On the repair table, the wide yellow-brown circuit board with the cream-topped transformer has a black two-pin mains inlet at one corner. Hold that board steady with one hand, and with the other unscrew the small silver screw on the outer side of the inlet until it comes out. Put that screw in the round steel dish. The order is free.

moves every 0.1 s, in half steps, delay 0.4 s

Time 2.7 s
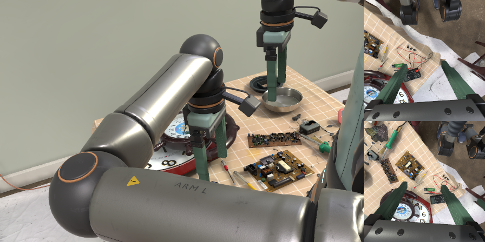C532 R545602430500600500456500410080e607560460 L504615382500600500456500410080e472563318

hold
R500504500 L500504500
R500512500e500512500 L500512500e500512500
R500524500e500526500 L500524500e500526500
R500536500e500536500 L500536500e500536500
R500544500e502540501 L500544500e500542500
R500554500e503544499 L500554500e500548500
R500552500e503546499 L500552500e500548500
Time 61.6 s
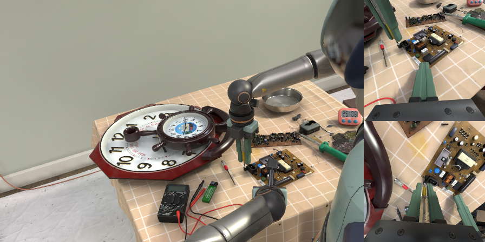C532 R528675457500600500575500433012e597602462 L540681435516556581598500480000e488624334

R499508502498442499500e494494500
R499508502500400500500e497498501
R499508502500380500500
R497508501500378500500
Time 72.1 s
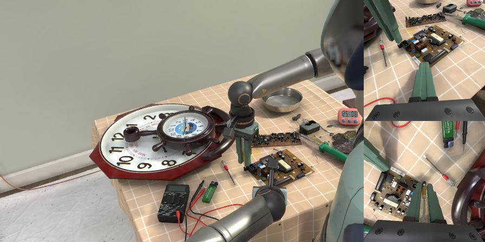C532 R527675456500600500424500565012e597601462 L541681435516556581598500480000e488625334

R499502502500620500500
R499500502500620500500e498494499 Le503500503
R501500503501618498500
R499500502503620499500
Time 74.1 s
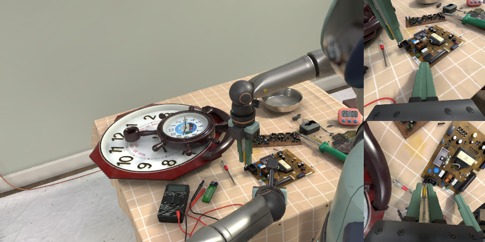C532 R528675457499600501575501434012e598602462 L541681435516556581598500480000e488625334

R497506501500376500500
R497506501500376500500
R497506501498376499500
R497506501498378499500
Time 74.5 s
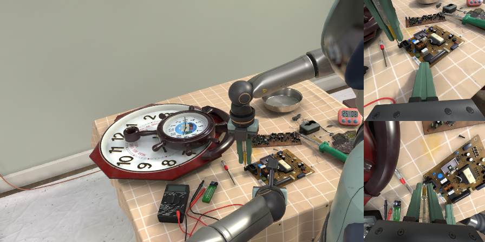C532 R528675457500600500599500489012e597601462 L541681435516556581598500480000e488625334

R498506499499376502500e499498497
R498506499499376502500
R500506500500376500500
R500506500500376500500
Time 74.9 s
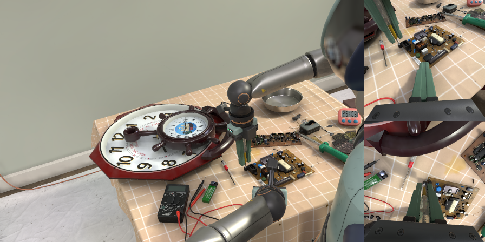C532 R527675457501600500571500570012e596602462 L541681435516556581598500480000e488625334

R500506500498376499500e500496500 Le501502503
R500506500498376499500
R500506500500386500500
R500506500499424502500
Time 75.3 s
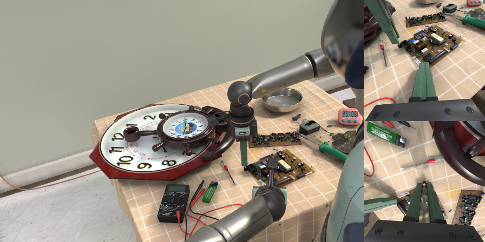C532 R527675457500600500489500599012e596601462 L541681435516556581598500480000e488625334

hold
R500506500500492500500
hold
hold
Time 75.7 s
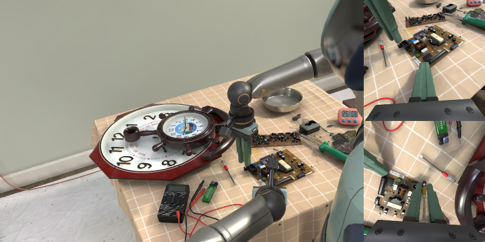C532 R527675456500600500425500566012e597601462 L541681435516556581598500480000e488625334

R499498502498502499500
R499490502498516499500
R499490502500556500500
R499496502502598501500
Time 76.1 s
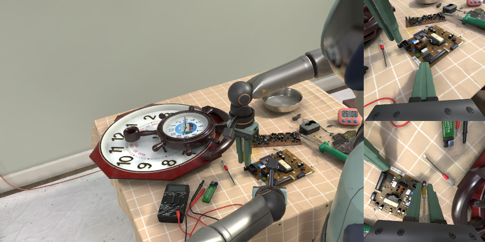C532 R527675456500600501423500564012e597601462 L541681435516556581598500480000e488625334

R499500502500616500500e501496498
R499500502500618500500
R499500502500620500500
R501502503501618498500
